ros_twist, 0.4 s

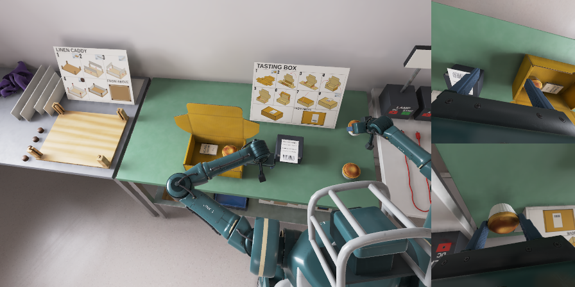R 675 -168 77, 49 13 -87, -26 97 0, 64. L 398 257 146, 21 -1 -98, 0 100 0, 97. Base. Camera -118 247 1220, 48 17 -86, 18 -98 -9

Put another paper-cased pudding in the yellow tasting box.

right_twist: {linear: {x: -0.159, y: -0.057, z: 0.139}, angular: {x: -0.02, y: 0.15, z: -0.12}}
right_gripper: {position: 0.062}
left_twist: {linear: {x: 0.000, y: 0.000, z: 0.000}, angular: {x: 0.00, y: 0.00, z: 0.00}}
left_gripper: {position: 0.097}
cmd_vel: {linear: {x: 0.000, y: 0.000}, angular: {z: 0.000}}
